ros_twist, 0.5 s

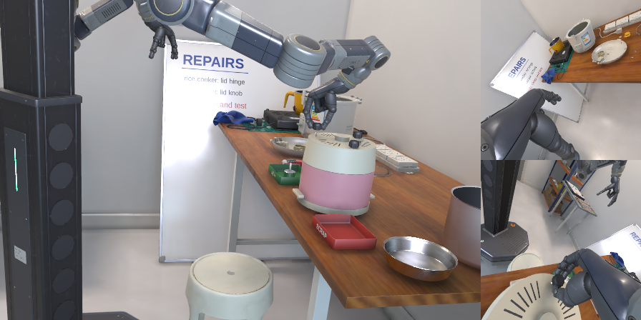R 457 -424 226, -1 0 -100, -4 100 0, 18, tips 15 31 124, 24 64 126, 5 64 124, -10 42 56, -22 42 51. L 514 217 348, 0 0 -100, -100 0 0, 96, tips 15 12 123, 23 -106 124, 6 -106 125, -10 -40 66, -21 -39 60. Base. Camera -701 -907 460, 81 51 -28, 55 -83 9

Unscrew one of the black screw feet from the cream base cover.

right_twist: {linear: {x: -0.029, y: -0.034, z: 0.018}, angular: {x: -0.01, y: 0.01, z: -1.57}}
right_gripper: {position: 0.003}
right_thumb: {thumb_x: 0.000, thumb_y: 0.000, thumb_z: 0.000}
right_index: {index_x: 0.000, index_y: 0.000, index_z: 0.000}
right_middle: {middle_x: 0.000, middle_y: 0.000, middle_z: 0.000}
right_ring: {ring_x: 0.000, ring_y: 0.000, ring_z: 0.000}
right_little: {little_x: 0.000, little_y: 0.000, little_z: 0.000}
left_twist: {linear: {x: -0.001, y: 0.000, z: 0.001}, angular: {x: 0.00, y: 0.00, z: 0.00}}
left_gripper: {position: 0.096}
left_thumb: {thumb_x: 0.000, thumb_y: 0.000, thumb_z: 0.000}
left_index: {index_x: 0.000, index_y: 0.000, index_z: 0.000}
left_middle: {middle_x: 0.000, middle_y: 0.000, middle_z: 0.000}
left_ring: {ring_x: 0.000, ring_y: 0.000, ring_z: 0.000}
left_little: {little_x: 0.000, little_y: 0.000, little_z: 0.000}
cmd_vel: {linear: {x: 0.000, y: 0.000}, angular: {z: 0.000}}
